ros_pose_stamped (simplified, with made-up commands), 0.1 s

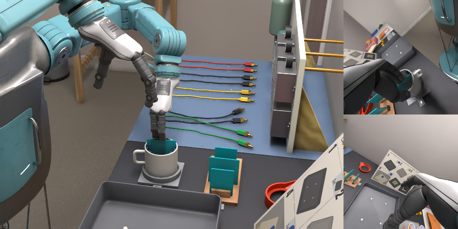R 459 43 363, 0 0 -100, 100 0 0, 96, tips 15 -12 123, 21 106 124, 4 106 125. L 381 300 114, -3 8 -100, -40 91 9, 30, tips 15 -23 125, 21 -69 125, 5 -68 125. Base. Camera 935 -632 788, -42 76 -50, 87 49 0
right_pose: {position: {x: 0.4586, y: 0.0435, z: 0.3633}, orientation: {x: -0.707, y: -0.707, z: 0.000, w: 0.000}}
right_gripper: {position: 0.0960}
right_thumb: {thumb_x: 0.0150, thumb_y: -0.0120, thumb_z: 0.1231}
right_index: {index_x: 0.0212, index_y: 0.1056, index_z: 0.1243}
right_middle: {middle_x: 0.0040, middle_y: 0.1063, middle_z: 0.1253}
left_pose: {position: {x: 0.3815, y: 0.3001, z: 0.1142}, orientation: {x: 0.205, y: -0.978, z: -0.042, w: 0.007}}
left_gripper: {position: 0.0305}
left_thumb: {thumb_x: 0.0148, thumb_y: -0.0234, thumb_z: 0.1247}
left_index: {index_x: 0.0208, index_y: -0.0694, index_z: 0.1253}
left_middle: {middle_x: 0.0045, middle_y: -0.0683, middle_z: 0.1246}
base: {forward: 0.0000, left: 0.0000, turn_left: 0.000}

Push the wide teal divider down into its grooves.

right_pose: {position: {x: 0.4592, y: 0.0440, z: 0.3633}, orientation: {x: -0.707, y: -0.707, z: 0.000, w: 0.000}}
left_pose: {position: {x: 0.3811, y: 0.3023, z: 0.1069}, orientation: {x: 0.205, y: -0.978, z: -0.049, w: 0.010}}
left_gripper: {position: 0.0323}
left_thumb: {thumb_x: 0.0148, thumb_y: -0.0228, thumb_z: 0.1250}
left_index: {index_x: 0.0218, index_y: -0.0703, index_z: 0.1253}
left_middle: {middle_x: 0.0035, middle_y: -0.0723, middle_z: 0.1256}
base: {forward: 0.0001, left: 0.0000, turn_left: 0.000}
